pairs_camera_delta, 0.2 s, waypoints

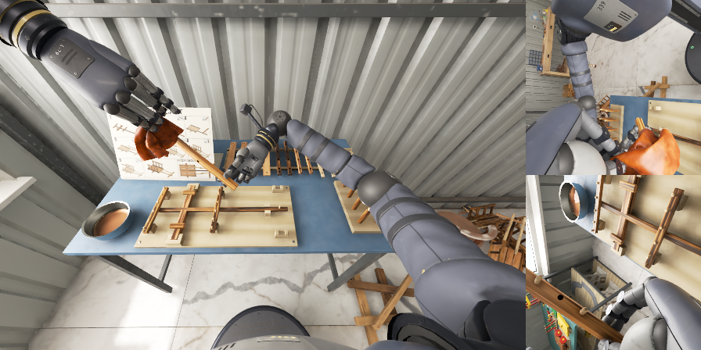R -93 6 439, -42 55 -73, -47 56 69, 12, tips 15 33 124, 23 60 125, 7 59 125, -10 43 56, -22 41 51. L -204 -95 321, 23 26 94, -78 -52 34, 0, tips 14 -39 125, 20 -51 126, 4 -49 126, -12 -46 122, -28 -88 110. Base. Camera 580, 0 -69 -73

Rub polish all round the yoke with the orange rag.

R: position x=-1 y=+1 z=+1 grip=-12 thumb thumb_x=+1 thumb_y=+20 thumb_z=-7 index index_x=-2 index_y=-9 index_z=-4 middle middle_x=-2 middle_y=-11 middle_z=-5 ring ring_x=+0 ring_y=-1 ring_z=+0 little little_x=+1 little_y=-1 little_z=+1 | L: position x=+6 y=-12 z=+5 rotation rx=+0.8 ry=+0.9 rz=+1.0 thumb thumb_x=+4 thumb_y=-30 thumb_z=-14 index index_x=-1 index_y=+18 index_z=-8 middle middle_x=+1 middle_y=+8 middle_z=-5 ring ring_x=+0 ring_y=-1 ring_z=+0 little little_x=+0 little_y=+0 little_z=+0 | base forward=+0 left=+0 turn_left=+0.0
